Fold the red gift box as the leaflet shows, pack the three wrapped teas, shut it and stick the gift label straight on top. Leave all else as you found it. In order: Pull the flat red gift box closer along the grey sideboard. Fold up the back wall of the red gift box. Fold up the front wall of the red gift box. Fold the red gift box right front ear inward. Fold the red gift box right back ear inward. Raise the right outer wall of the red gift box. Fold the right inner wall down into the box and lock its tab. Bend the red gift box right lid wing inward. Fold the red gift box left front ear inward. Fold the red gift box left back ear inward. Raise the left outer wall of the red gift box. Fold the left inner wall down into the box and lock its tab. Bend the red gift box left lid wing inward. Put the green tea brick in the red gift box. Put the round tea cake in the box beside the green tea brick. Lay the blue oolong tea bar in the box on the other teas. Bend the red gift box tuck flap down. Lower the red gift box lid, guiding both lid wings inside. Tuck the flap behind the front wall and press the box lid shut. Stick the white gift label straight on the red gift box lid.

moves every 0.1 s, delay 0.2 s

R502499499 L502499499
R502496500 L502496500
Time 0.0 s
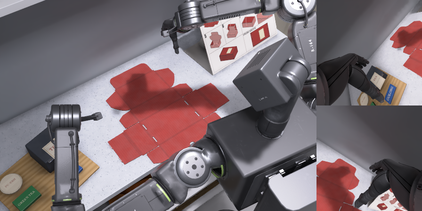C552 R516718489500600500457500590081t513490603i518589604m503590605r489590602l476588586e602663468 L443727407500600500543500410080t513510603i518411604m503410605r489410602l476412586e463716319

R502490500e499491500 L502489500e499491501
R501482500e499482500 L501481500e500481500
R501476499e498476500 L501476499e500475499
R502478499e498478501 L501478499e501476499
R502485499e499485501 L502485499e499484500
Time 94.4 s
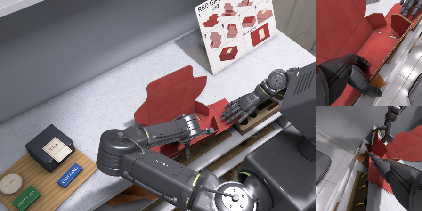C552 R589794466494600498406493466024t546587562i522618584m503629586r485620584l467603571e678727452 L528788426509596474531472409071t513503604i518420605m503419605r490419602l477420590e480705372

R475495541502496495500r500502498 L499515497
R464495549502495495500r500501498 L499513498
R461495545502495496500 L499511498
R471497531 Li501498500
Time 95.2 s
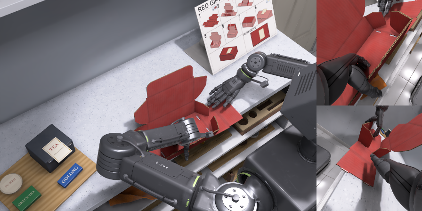C552 R576792485500600500409500459024t546587562i522618584m503629586r485621583l467603571e658736459 L528789426508597477529475408068t513503604i517423606m503421605r490419602l477420590e479707371

Rr500500499 Li501493499
Rr500499500 Lm500495501
Rr500499501 Li501492499
hold
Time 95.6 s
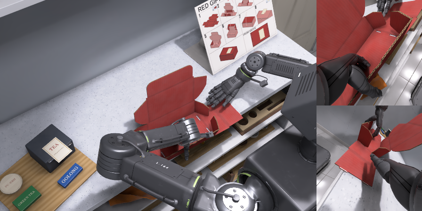C552 R576792485500600500409500459024t546587562i522619584m503629586r485622581l467603571e658736459 L528790426507597477529476408068t513502604i517422606m503421605r490419602l477420590e479707371

Li501491499m500494501
Ri500500499
Li502490499
Li502490498m500494501
Ri500503496 Li502489497
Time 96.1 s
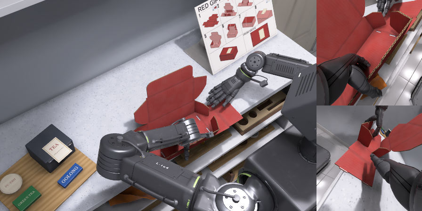C552 R576792484500600500409500459023t546587562i522617586m503629586r485622582l467603571e658736459 L528789426507597477529476408068t513502604i517422606m504420605r490419602l477420590e479707371

Lt500497500
L500510498t502484500i501493498m500496500
Lt503473500
Lt503474499
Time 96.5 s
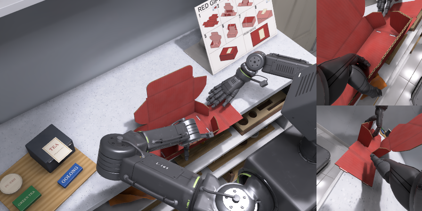C552 R576792484500600500409500459023t546587562i522618585m503629586r485622582l467603571e658736459 L528789426507597477529476408064t513498605i518422606m504420605r490419602l477420590e479707371

Lt503476498
Lt503477495
Li500496500
hold
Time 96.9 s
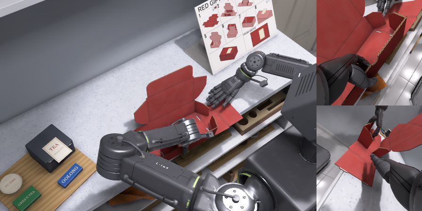C552 R576792484500600500409500459024t546587562i522618585m503629586r485622582l467603571e658736459 L528789426507597477530476408034t517468603i518422606m504420605r490419602l477420590e479707371

Lt501493497
hold
hold
hold
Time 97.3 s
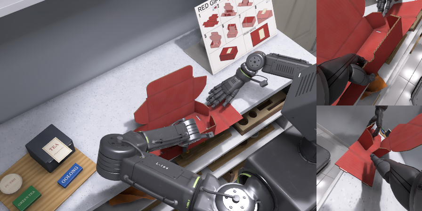C552 R576792484500600500409500459024t546587562i522618585m503629586r485622582l467603571e658736459 L528789426508597477529476408031t517464602i517421606m503420605r490419602l477420590e479707371

R492501489 L500510498496500499500
R484501478500501500500
R480503468500498500500
R481505464499495501500
R485506463499493501500i501502497
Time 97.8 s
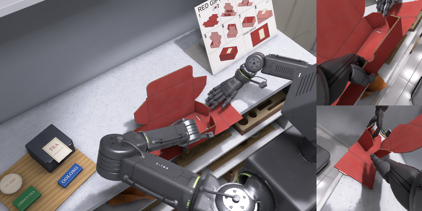C552 R573792480500600500409500459024t546587562i522618584m503629586r485622582l467603571e658737459 L528789426508597477529476407031t517464602i517421606m503420605r490419602l477420590e479707371

R486506464499494501500
R483505469m501501499e493505500
R480505473
R483504481i504502497
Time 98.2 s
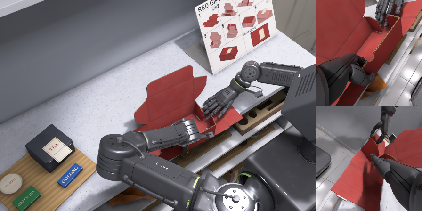C552 R568794469499600499411499454023t546587562i518618584m503628586r485622582l467603571e656739458 L528789426508597477529476407031t517465602i517421606m503420605r490419602l477420590e479707371

Ri509502498m501501499
Ri509502498
Ri507502497
Ri506502496m500499501
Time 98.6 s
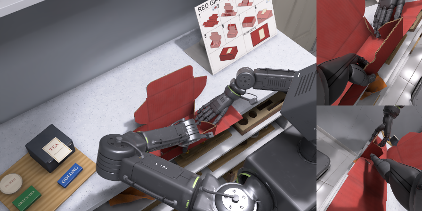C552 R564795463499600499412498453025t546587562i519619583m504629585r485621582l467603571e654741458 L528789426508597477529476407032t517465602i517422606m503420605r490419602l477420590e479707371

Ri505502496r500501499
Ri504502496
Ri502502495
R500501501i501502495
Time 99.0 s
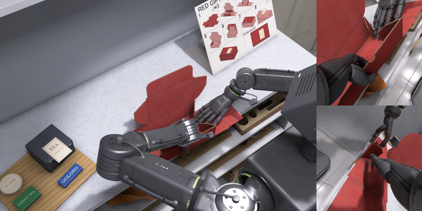C552 R564795463499600499412498453024t546587562i525619583m504629586r485621582l467603571e654741458 L528789426508597477529476407032t517465602i517421606m503420605r490419602l477420590e479707371

Ri501503494
Ri501503493
Ri500502495
Ri499502496r500500499
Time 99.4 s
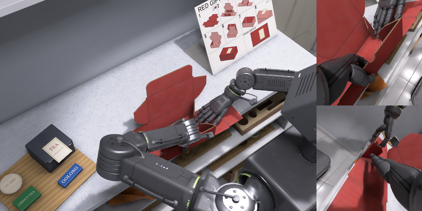C552 R564795463499600499412498453025t546587562i526621580m504629586r485622582l467603571e654741458 L528789426508597477529476407031t517465602i517421606m503420605r490419602l477420590e479707371

Ri499501498
Ri498501499
R498501500i498501500
R493501496i498500501r499501499
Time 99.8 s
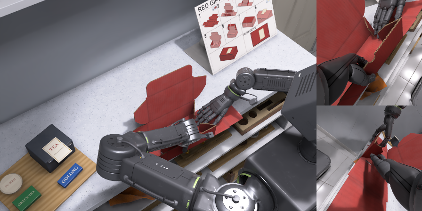C552 R564795463499600499412498453026t546587562i525622576m504629586r486622581l467603571e654741458 L528789426508597477529476407031t517465602i517421606m503420605r490419602l477420590e479707371

R485501492i499500502
R480502488i499500502
R477502486i500500502
R483502489i500499503
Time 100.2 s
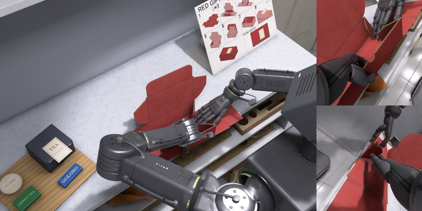C552 R561795462499600499412498453026t546587562i522622577m504629586r485622581l467603571e651742458 L528789426508597477529476407031t517465602i517421606m503420605r490419602l477420590e479707371

Ri500498503r500499501l499501500
R496500498
Rl499500500
Rl499500500
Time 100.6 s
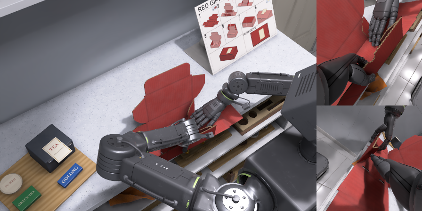C552 R556796458499600499412498453025t546587563i522621581m504629586r485622581l467604571e648743458 L528789426508597477529476407031t517465602i517421606m503420605r490419602l477420590e479707371

hold
hold
hold
hold
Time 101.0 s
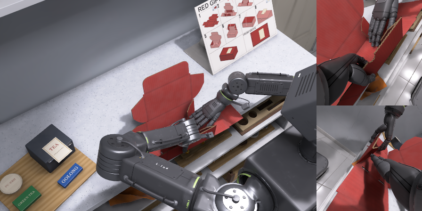C552 R556796458499600499412498453025t546587563i522621581m504629586r485622581l466604571e648743458 L528789426508597477529476407031t517465602i517421606m503420605r490419602l477420590e479707371

Rt501500499
Rt502500499l501500500
hold
Rl500500499
hold
Rt501500500
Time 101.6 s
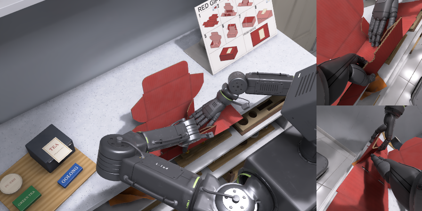C552 R556796458499600499412498453025t546588562i522621581m504629586r485622581l467603572e648743458 L528789426508597477529476407031t517465602i517421606m503420605r490419602l477420590e479707371

Rl499499500
Rt502499500
hold
Rt503499500
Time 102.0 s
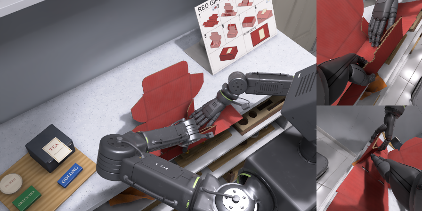C552 R556796458499600499412498453024t546588562i522621581m504629586r485622581l467603571e648743458 L528789426508597477529476407031t517465602i517421606m503420605r490419602l477420590e479707371

Rt501499500
Rt501499500
Rt502499500
Rl500500501
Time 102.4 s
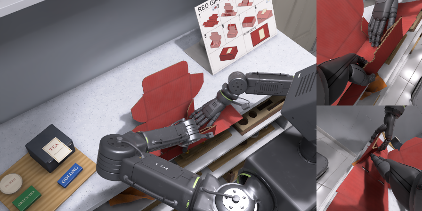C552 R556795458499600499412498453025t546587562i522621581m504629586r485622581l467602571e648743458 L528789426508597477529476407031t517465602i517421606m503420605r490419602l477420590e479707371

Rt501500500
Rt499500500
R501501501l500499501
R512499507l500500501
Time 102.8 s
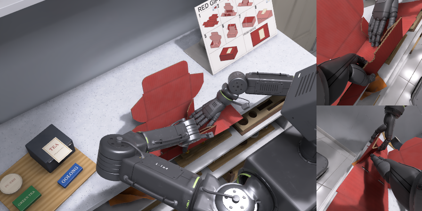C552 R556795458499600499412498453025t546587562i522621581m504629586r485622581l467603572e648743458 L528789426508597477529476407031t517465602i517421606m503420605r490419602l477420590e479707371

R524498513
R529497517t500501500l499501500
R527498516l499501498
R524498515r499501500
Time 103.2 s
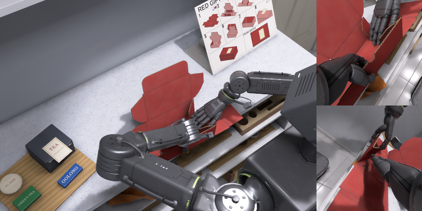C552 R560795461499600499412498453025t544587562i522621581m504629586r485622581l467603572e652742458 L528789426508597477529476407031t517465602i517421606m503420605r490419602l477420590e479707371

R523497516500502499500t501500500r497500500l500501499
R526496518500506499500r497498503l500501498
R529495519501509498500r496497504
R524496516501509498500t501499500r493497504
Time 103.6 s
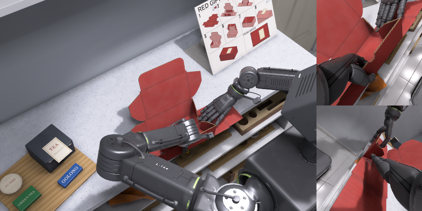C552 R569794465498600499412498452024t546588562i522621581m504629586r491625578l466602573e659738457 L528789426508597477529476407031t517464602i517421606m503419605r490419602l477420590e479707371

Rr491498503
Rr491499501
Rr492499500
Rr492499500
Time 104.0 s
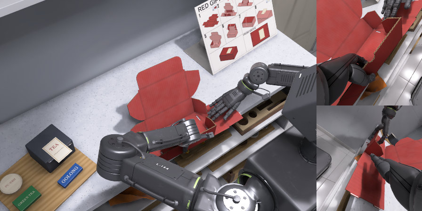C552 R576792469499600501409499459025t546587562i522621581m504628586r490621583l467602574e664735457 L528789426508597477529476407031t517464602i517421606m503419605r490419602l477420590e479707371

Rr491499500
Rr491499499
Rr490499500
Rr491499500
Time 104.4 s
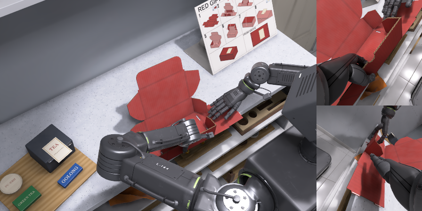C552 R576792469499600500409499459025t547587562i522621581m504628586r488620583l467602573e665735457 L528789426508597477529476407031t517464602i517421606m503419605r490419602l477420590e479707371

hold
R499502500
R502502497
R505501494
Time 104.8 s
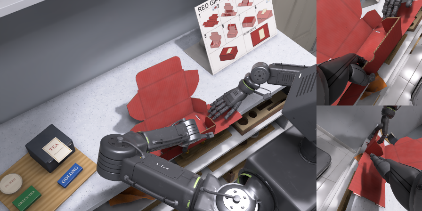C552 R576792469499600500409499459025t547587562i522621581m504628586r484619584l467602573e665735456 L528789426507597477530476407031t517464602i517420606m503419605r490419602l477420590e479707371

R507501491r496501499
R507500491r501502499
R505500493r505502499
Rr506502499
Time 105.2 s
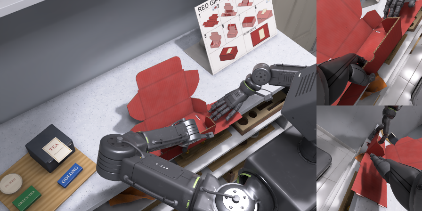C552 R578792467499600501408500460025t547587562i522621581m504628586r478620583l466602573e667734456 L528789426508597477529476407031t517464602i517421606m503419605r490419602l477420590e479707371

hold
hold
R495500519499497501500
R490499537499495501500
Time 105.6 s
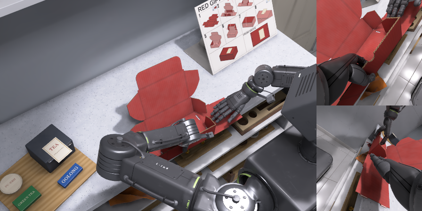C552 R579792466500600500408500460025t547587562i522621581m504628586r484622581l466603573e668734455 L528789426508597477529476407031t517464602i517421606m503419605r490419602l477420590e479707371

R479500545499494501500
R471502538
R471502516
R478500495500502500500e486503504
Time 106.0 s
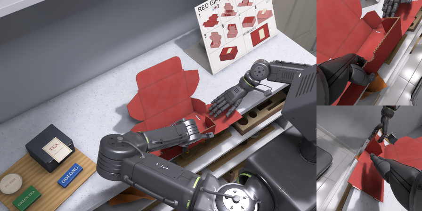C552 R576792476499600499410498456025t547587562i522621581m504628586r485622582l466603572e659737458 L528789426507597477529476407031t517463602i517421606m503419605r490419602l477420590e479707371

R484499478501506500500
R487497470501510500500
R484498469500513500500
R481499472500514501500
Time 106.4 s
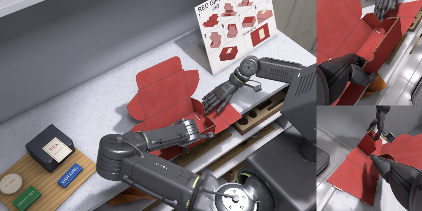C552 R568792475499600499409499458025t547587562i522621581m504628586r485622582l466603572e656738459 L528789426508597477529476407031t517463602i517421606m503419605r490419602l477420590e479707371

R484500481500511501500m500501499
R490501489
hold
Rm500501499
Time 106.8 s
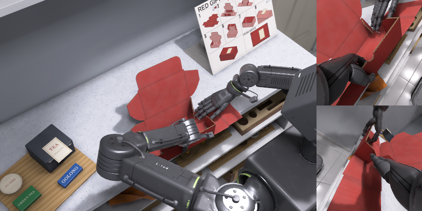C552 R563792467499600500404499471025t547587562i522621581m504628586r485622582l466603572e656739458 L528789426508597477529476407031t517463602i517421606m503419605r490419602l477420590e479707371

Rt498501500
Rt499500500m500501498
Rm500500499
Rt501500500m500501498
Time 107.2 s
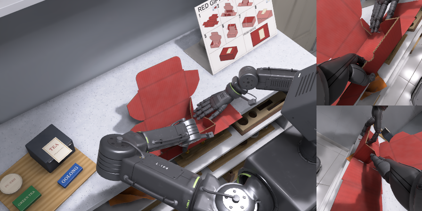C552 R563792466498600500404498472025t546587562i522621581m504629586r485622582l466603572e656739458 L528789426508597477529476407031t517463602i517421606m503419605r490419602l477420590e479707371

Rt500501500m500500499
R501500502m499501499
R506500507500496500500t500500501
R511499512500493500500m499502499
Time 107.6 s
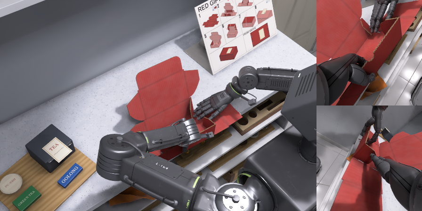C552 R563792466498600500404498472025t546588562i522621581m504629584r485622582l466603572e656739458 L528789426508597477529476407031t517463602i517421606m503419605r490419602l477420590e479707371

R513499514499492500500t501499500m500500501
R512500514499493500500m500499502
R509501513500495500500m500499501
R507502513500496500500m500500499
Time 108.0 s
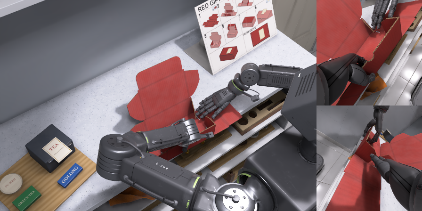C552 R566792470498600499406498465026t547587563i522621581m503630585r485622582l466603572e657738458 L528789426508597477529476407031t517463602i517421606m503419605r490419602l477420590e479707371

R506502512500496499500t500501500
R506502513500497499500m500501498
R510500515501499499500m500501498
R513498517501502498500
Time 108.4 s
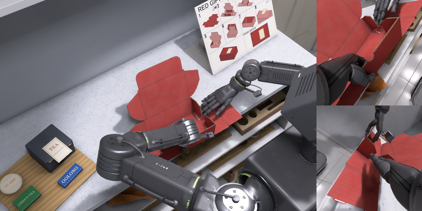C552 R569792474498600499408498461025t547587562i522621581m503628587r485622582l466603572e657737459 L528789426508597477529476407031t517463602i517421606m503419605r490419602l477420590e479707371

R512498514
hold
hold
R500500501
